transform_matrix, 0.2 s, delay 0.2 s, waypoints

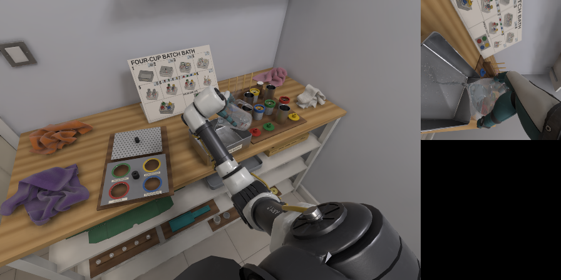R 504 -488 160, -20 -59 -78, 92 -39 6, 87, tips 15 -7 124, 22 96 125, 4 94 126, -13 87 122, -28 91 108. Base. Head -37 45. Camera 64 -54 638, 56 -43 -71, -60 -80 1
matrix: 0.335 0.920 -0.202 0.504 0.707 -0.387 -0.592 -0.488 -0.623 0.056 -0.780 0.160; gripper: 0.087; thumb: 0.015 -0.007 0.124; index: 0.022 0.096 0.125; middle: 0.004 0.094 0.126; ring: -0.013 0.087 0.122; little: -0.028 0.091 0.108
base: 0.000 0.000 0.000
head: -0.648 0.779

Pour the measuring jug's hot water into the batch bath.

matrix: 0.311 0.922 -0.230 0.504 0.650 -0.383 -0.656 -0.484 -0.693 0.054 -0.719 0.157; gripper: 0.072; thumb: 0.014 0.020 0.127; index: 0.021 0.077 0.126; middle: 0.004 0.083 0.125; ring: -0.012 0.086 0.122
head: -0.640 0.781
